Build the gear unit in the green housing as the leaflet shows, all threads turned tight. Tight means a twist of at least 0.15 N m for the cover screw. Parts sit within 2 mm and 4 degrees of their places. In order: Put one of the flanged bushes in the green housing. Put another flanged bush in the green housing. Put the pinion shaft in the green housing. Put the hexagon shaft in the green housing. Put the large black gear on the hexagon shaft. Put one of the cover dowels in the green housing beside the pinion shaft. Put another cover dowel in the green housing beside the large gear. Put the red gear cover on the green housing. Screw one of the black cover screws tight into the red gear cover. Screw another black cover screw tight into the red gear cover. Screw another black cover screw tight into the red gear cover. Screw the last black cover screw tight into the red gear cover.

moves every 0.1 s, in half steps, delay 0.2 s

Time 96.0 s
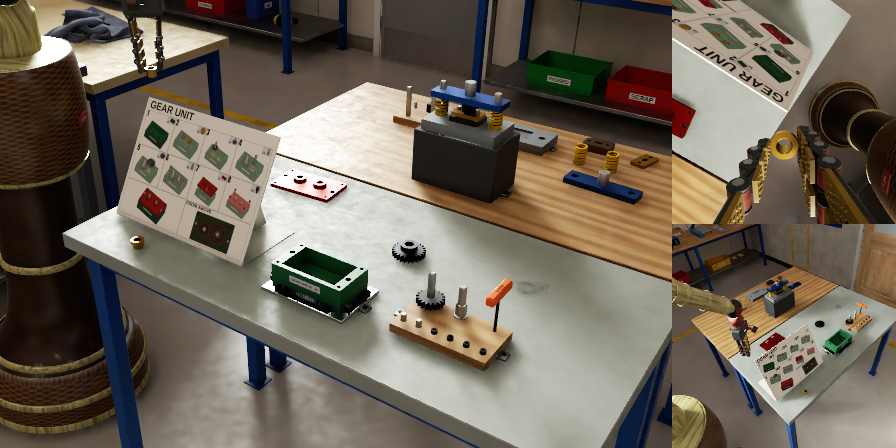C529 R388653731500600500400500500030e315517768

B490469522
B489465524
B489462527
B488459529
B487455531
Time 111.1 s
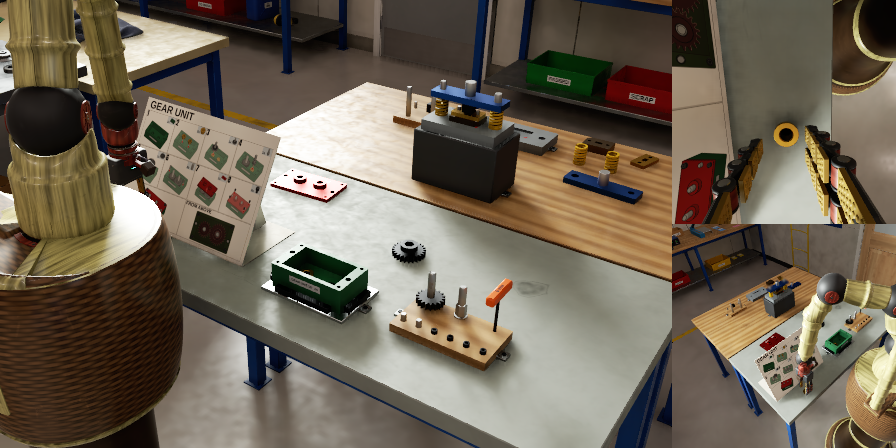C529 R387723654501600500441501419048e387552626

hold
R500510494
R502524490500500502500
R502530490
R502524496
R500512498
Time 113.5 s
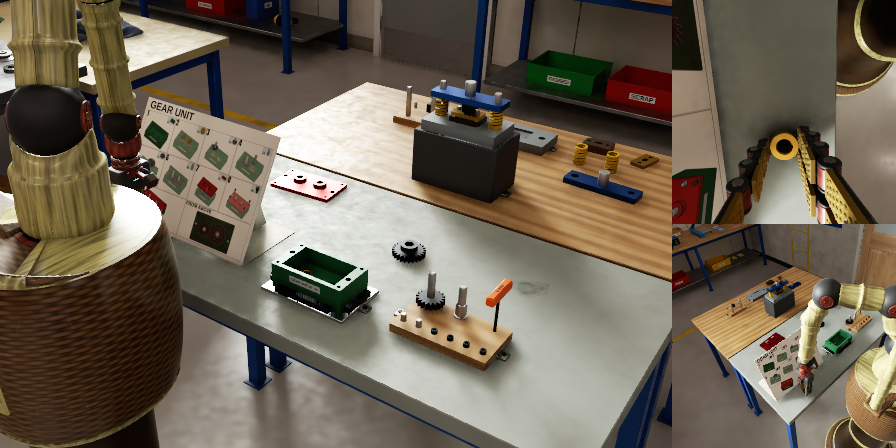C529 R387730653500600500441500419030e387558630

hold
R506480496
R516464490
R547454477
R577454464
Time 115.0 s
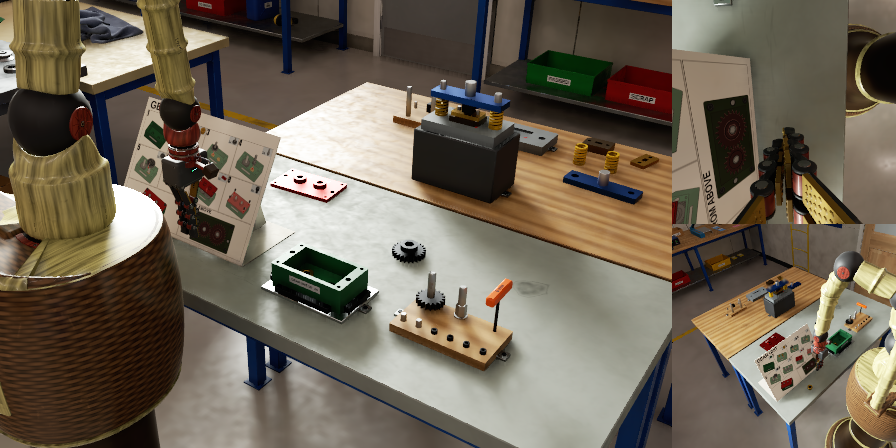C529 R422716638499600500441499419000e412545613

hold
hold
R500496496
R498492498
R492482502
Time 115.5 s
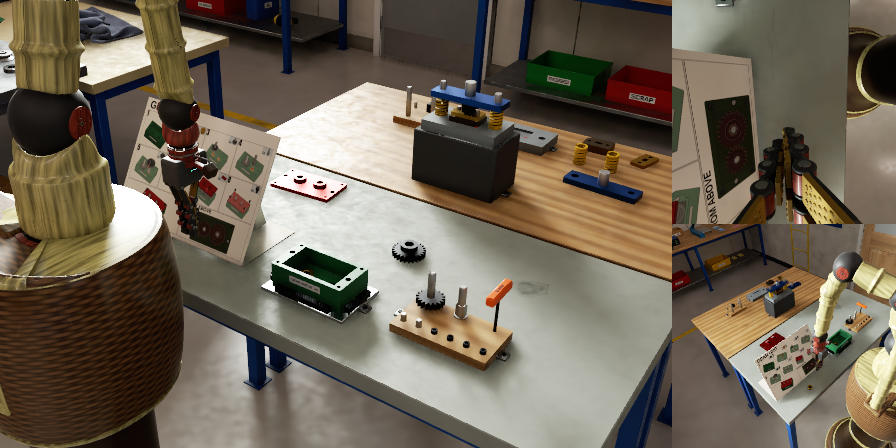C529 R422716638500600500441500419000e412545614

R474476507500500500540
R444480517500500500540
R417494526500500500540
R403512532500500502540
R407526530502500502540
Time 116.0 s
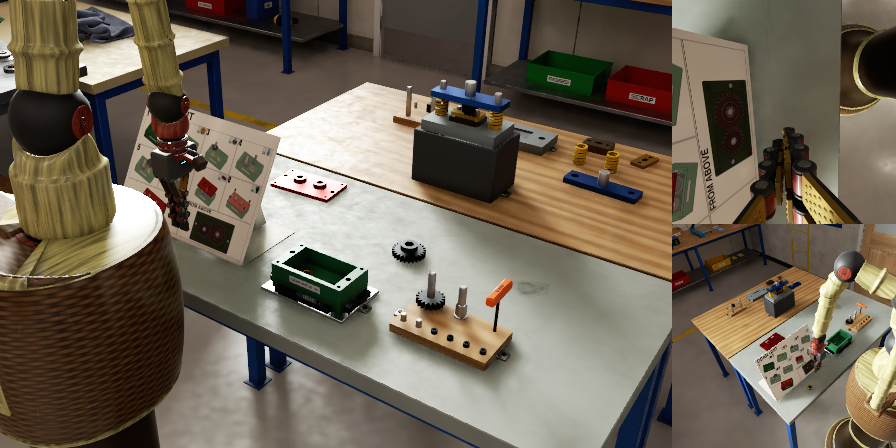C529 R414713640500600500441500419000e407543613

R425536524502500502540
R448536515502500502536
R472530507
R488520502
R496510498
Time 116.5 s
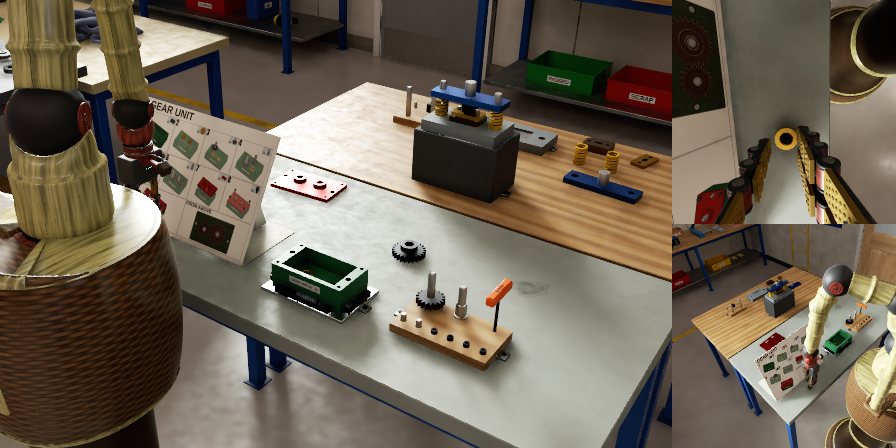C529 R396721647501600500441500419034e394548621

R498504496
hold
hold
R500498498
hold
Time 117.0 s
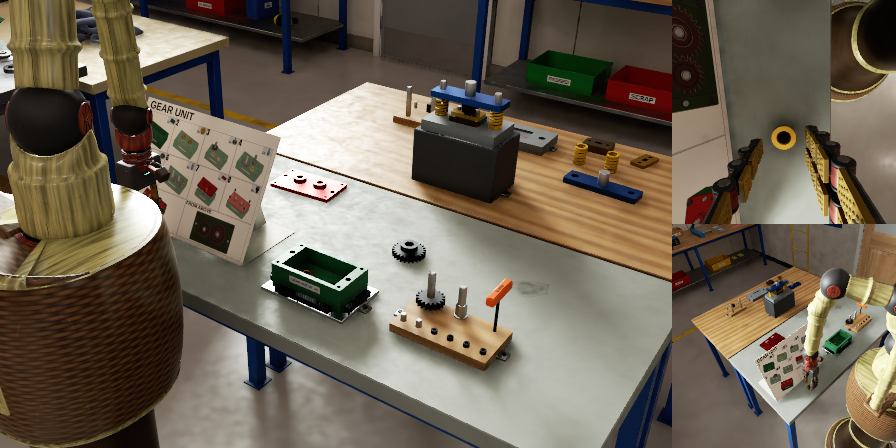C529 R395723647500600500441500419048e393551624

R500498498
R500508498
R500522498498500500500
R502528498
R502526498
R500516498
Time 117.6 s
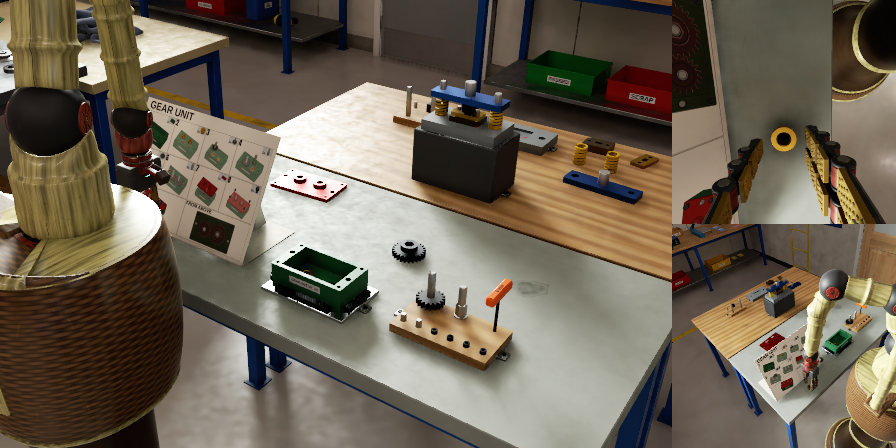C529 R395726647500600500441500419048e393554625

hold
R500498496
hold
hold
R500496500500500500460
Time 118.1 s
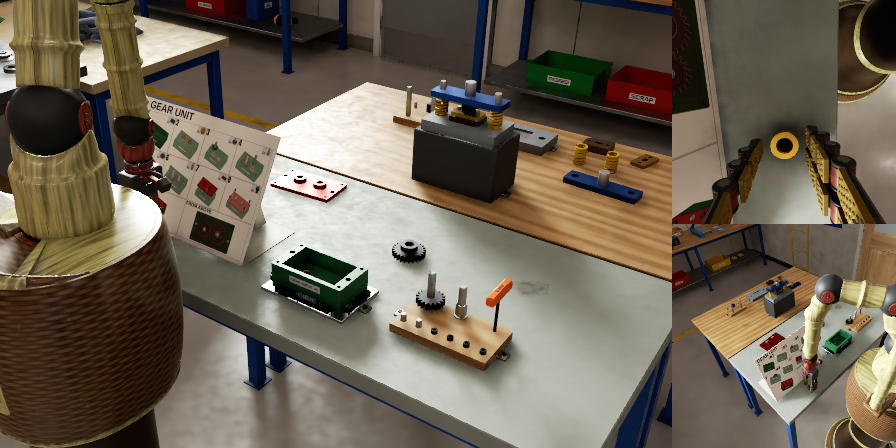C529 R395730647500600499441499419048e394557628

R500496500500500500460
R500496498502500500460
hold
R500498496500500500460
R500498498500498500460
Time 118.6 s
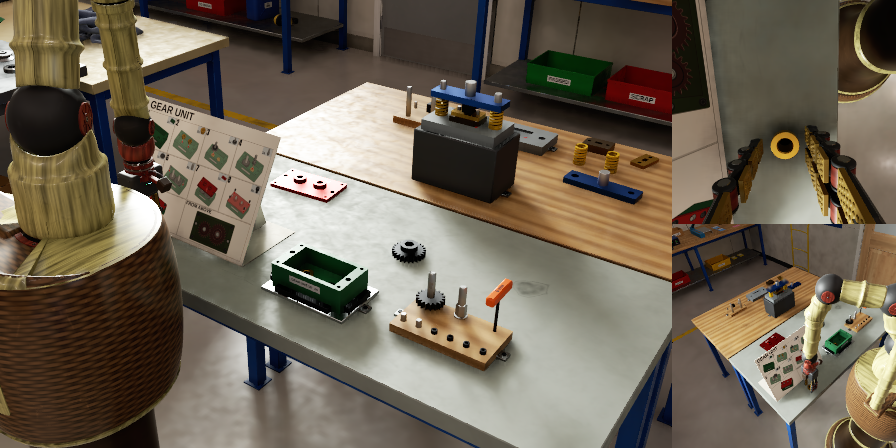C529 R395730648500600500441500419046e394557628

hold
hold
hold
hold
hold
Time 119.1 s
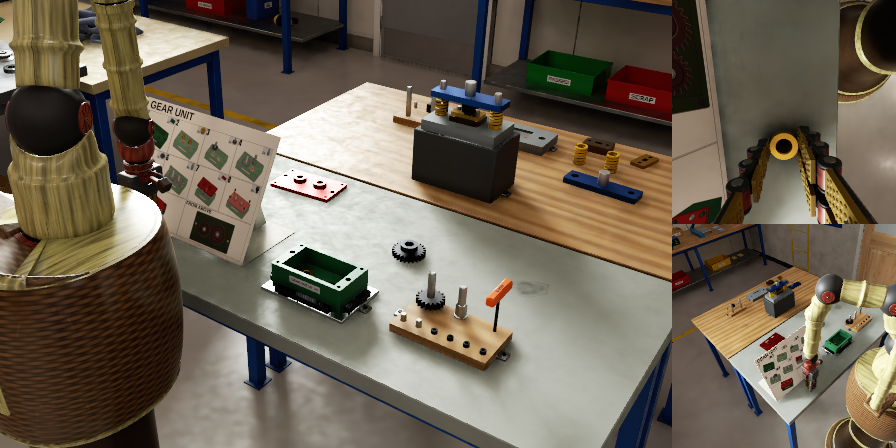C529 R395730647500600500441500419030e394557628

hold
R504478496
R512460492
R540442481
R571438466
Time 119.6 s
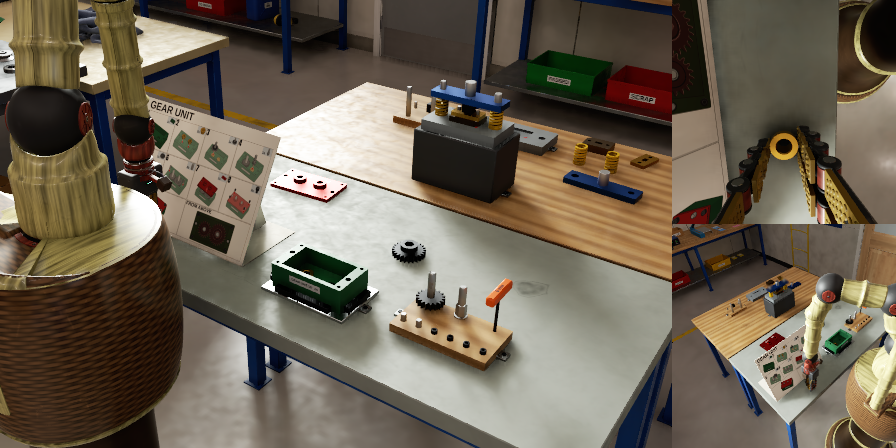C529 R395728647500600500441500419030e394557627

R595444458
R605458452
R609470450
R611476453
R613480453
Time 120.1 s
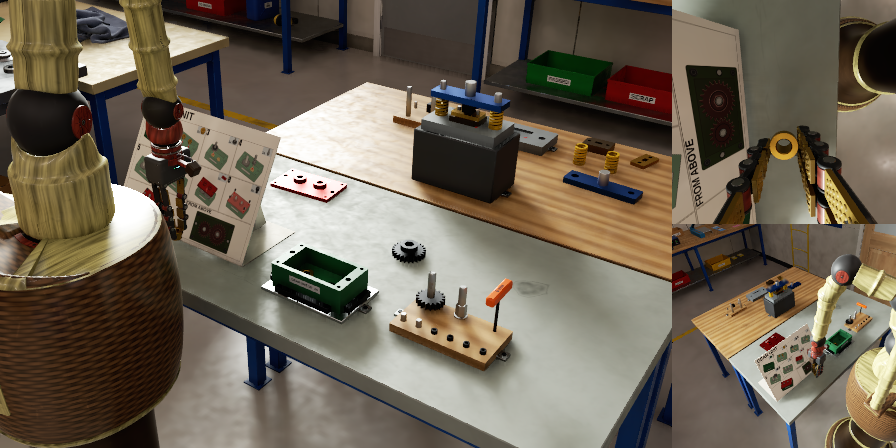C529 R415715639499600501441500419030e406545615

R613482451
R613484449
R613484451498500496500
R611484449
R611482451
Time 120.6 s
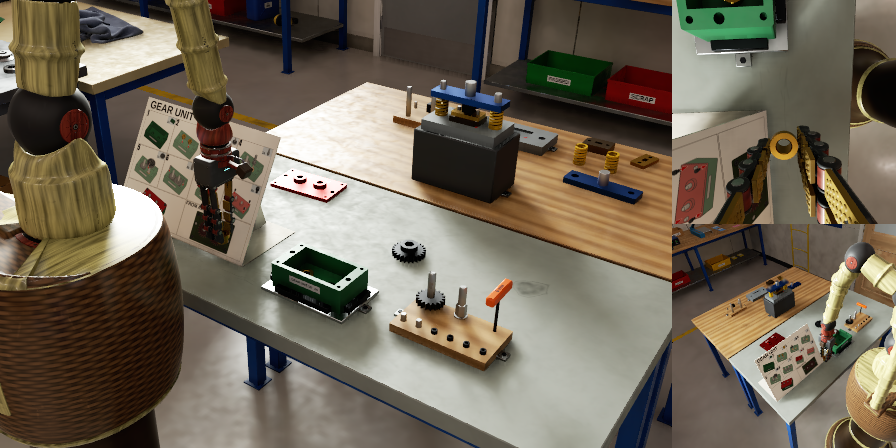C529 R443711628499600501441500419030e424542604

R613484451
R613486451
R613492449
R613496451
R609510450
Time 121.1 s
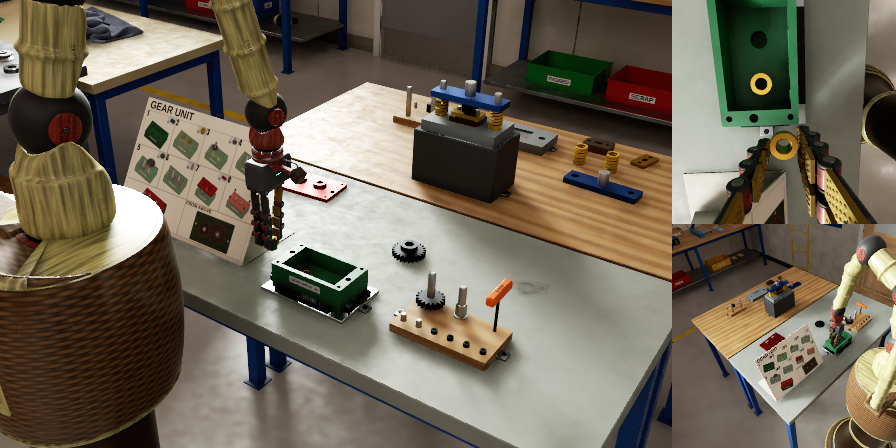C529 R470708616499600501441500419030e438541593

R605524454
R587544464
R563554473
R532548485
R512530492
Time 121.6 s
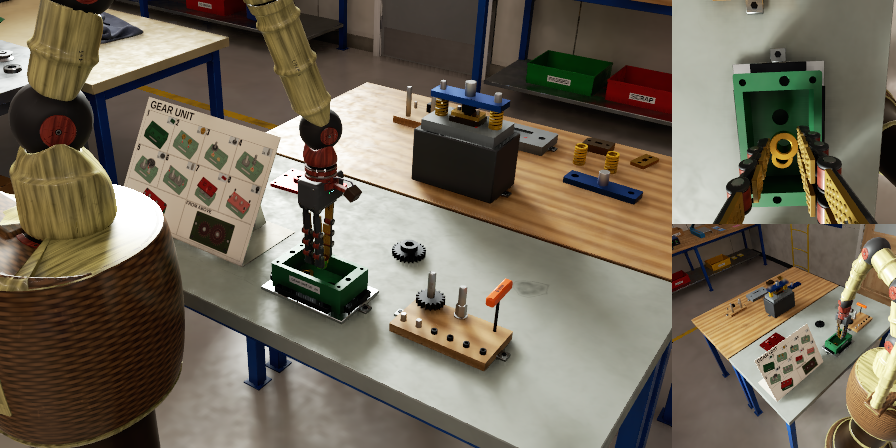C529 R495714606499600500442499419030e454549585

R500518498
R498512498
hold
R498502500
hold
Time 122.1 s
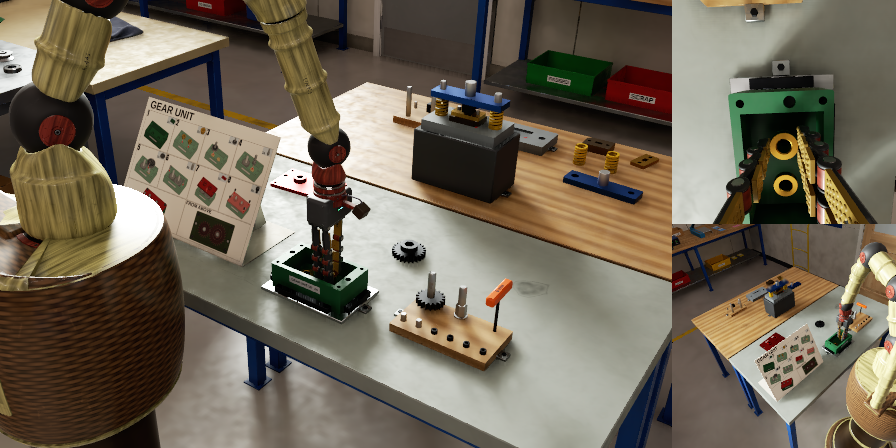C529 R498722604500600500442500419030e460556586

hold
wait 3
R496496500
R494496502
hold
hold
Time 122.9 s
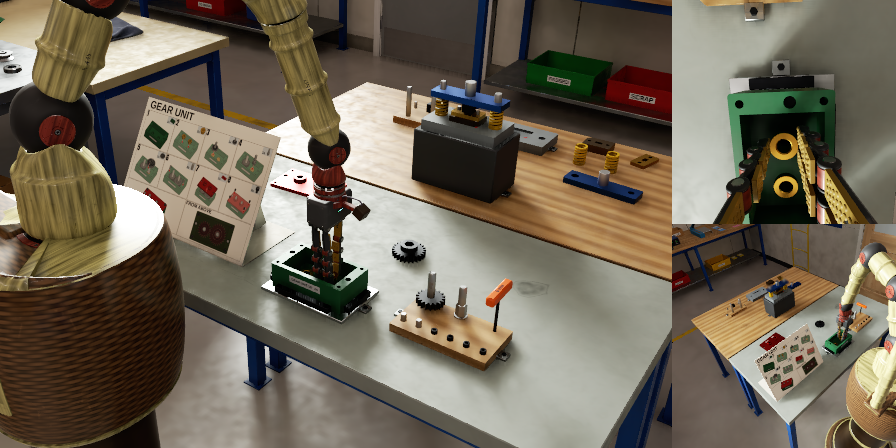C529 R498722604500600500441500419030e460556586

hold
hold
R500498498
R500502498
R498506498
R496510500
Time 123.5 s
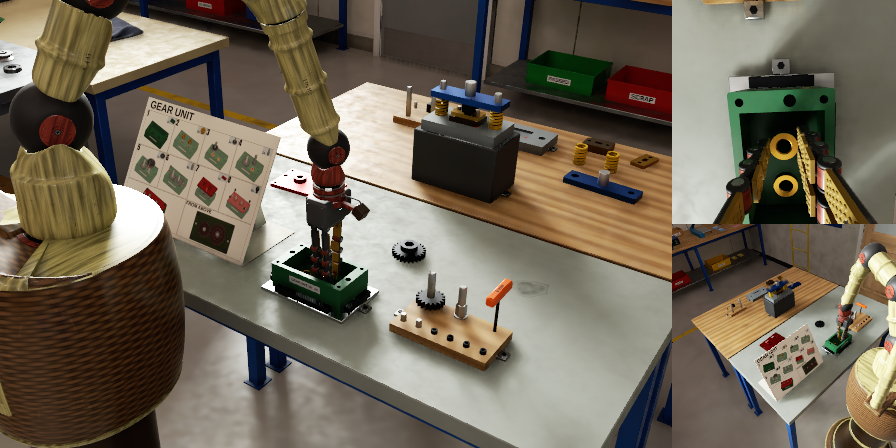C529 R498722605500600500441500419030e460556586

R498512500
R498512500
R498514498
R498510498
hold
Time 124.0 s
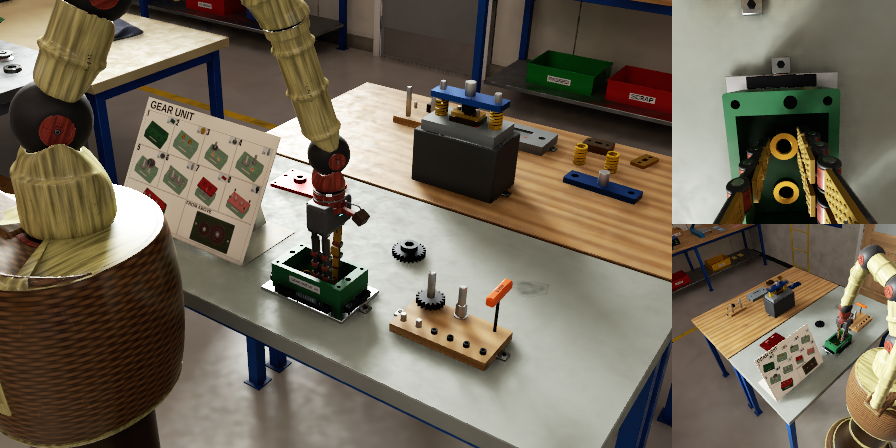C529 R498726605500600500441500419030e461559587

R498498498
hold
hold
R498498498500500500510
R498498498500500500508
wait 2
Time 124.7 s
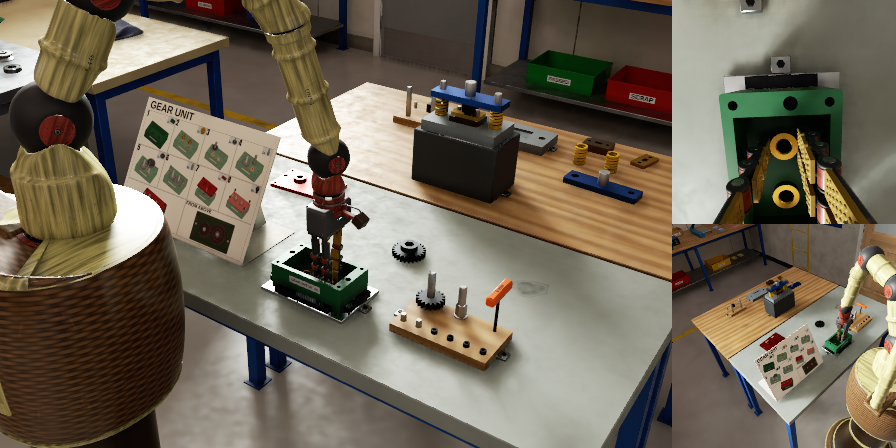C529 R498727605500600500441500419030e462560587

hold
R498498500
R498490500
R498474500
R506450498
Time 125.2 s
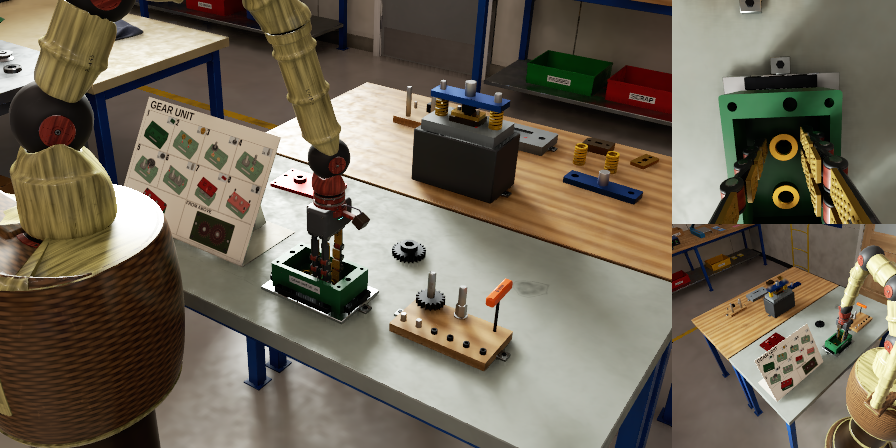C529 R498727605500600500441500419038e462560587

R518428492
R540422485500500500492
R567430478
R587446474498500500500
R597460470
